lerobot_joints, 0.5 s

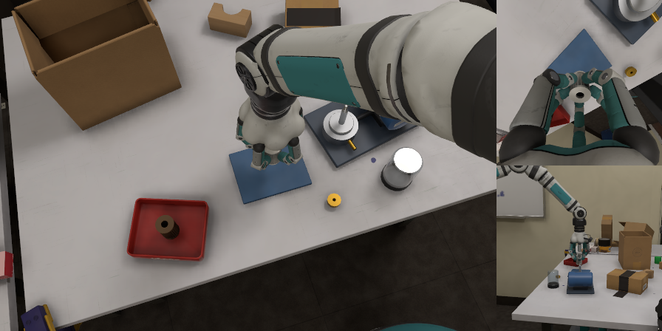R joints -14 61 74 0 45 -153, 686 153 100, 0 0 -100, -97 23 0, 29, tips 0 -19 147, 19 -6 146, 14 19 147, -14 20 146, -21 -6 147. Torso joints 746. Camera 386 280 791, 38 -10 -92, -39 -92 -6
{"j1.pos": -13.7, "j2.pos": 60.9, "j3.pos": 73.9, "j4.pos": -0.1, "j5.pos": 45.0, "j6.pos": -152.9, "grip.pos": 18, "thumb_x.pos": 0.0, "thumb_y.pos": -19.1, "thumb_z.pos": 146.9, "index_x.pos": 19.5, "index_y.pos": -6.2, "index_z.pos": 146.2, "middle_x.pos": 14.2, "middle_y.pos": 19.1, "middle_z.pos": 146.7, "ring_x.pos": -14.2, "ring_y.pos": 19.8, "ring_z.pos": 146.1, "little_x.pos": -21.0, "little_y.pos": -5.9, "little_z.pos": 146.6, "t1.pos": 745.8}

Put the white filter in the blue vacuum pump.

{"j1.pos": -5.9, "j2.pos": 51.5, "j3.pos": 78.3, "j4.pos": -0.1, "j5.pos": 50.2, "j6.pos": -154.1, "grip.pos": 9, "thumb_x.pos": 0.0, "thumb_y.pos": -6.9, "thumb_z.pos": 141.2, "index_x.pos": 5.5, "index_y.pos": -1.2, "index_z.pos": 139.2, "middle_x.pos": 3.6, "middle_y.pos": 5.9, "middle_z.pos": 138.8, "ring_x.pos": -5.0, "ring_y.pos": 7.2, "ring_z.pos": 138.8, "little_x.pos": -4.7, "little_y.pos": -1.5, "little_z.pos": 138.2, "t1.pos": 745.6}
